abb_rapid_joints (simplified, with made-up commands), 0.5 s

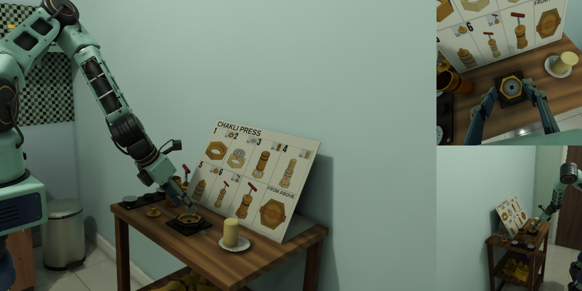R joints -45 57 -51 138 145 42 64, 491 -48 74, 56 -10 -82, -13 -99 4, 68. Torso joints 416. Base. Camera -136 -780 501, 70 67 -25, 70 -72 4
MoveAbsJ [-45.1,57.0,-51.5,138.1,145.1,42.4,63.7], v10, fine, tool0;
g_MoveTo 67.5;
Set_torso [416.1];
Set_base [0.0,0.0,0.0];

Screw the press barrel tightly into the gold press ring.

MoveAbsJ [-44.8,42.1,-49.1,131.8,109.4,23.1,73.1], v150, fine, tool0;
